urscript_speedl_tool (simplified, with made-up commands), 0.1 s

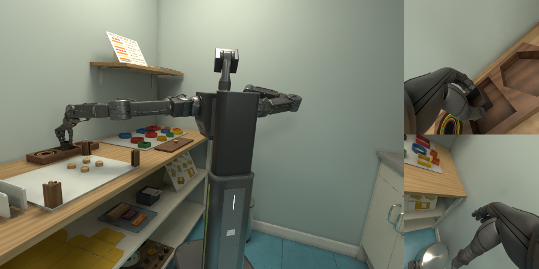R 276 179 1582, 0 100 0, -32 0 95, 81, tips 13 -10 103, 18 89 104, 3 90 105, -11 90 102, -24 88 86. L -715 333 1125, -1 100 1, 94 2 -35, 35, tips 13 -14 104, 20 -62 105, 5 -62 105, -9 -36 47, -18 -35 43. Base. Camera 406, 1 22 98, 100 -6 0

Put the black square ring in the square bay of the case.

right: speedl(in_tool([0.000, 0.000, 0.000, 0.00, 0.00, 0.00]), a=5)
right: rq_move(0)
right: set_thumb([0.000, 0.000, 0.000])
right: set_index([0.000, 0.000, 0.000])
right: set_middle([0.000, 0.000, 0.000])
right: set_ring([0.000, 0.000, 0.000])
right: set_little([0.000, 0.000, 0.000])
left: speedl(in_tool([-0.003, -0.018, 0.051, 0.00, 0.00, 0.00]), a=5)
left: rq_move(190)
left: set_thumb([0.000, 0.000, 0.000])
left: set_index([0.000, 0.000, 0.000])
left: set_middle([0.000, 0.000, 0.000])
left: set_ring([0.000, 0.000, 0.000])
left: set_little([0.000, 0.000, 0.000])
set_base([0.000, 0.000, 0.00])
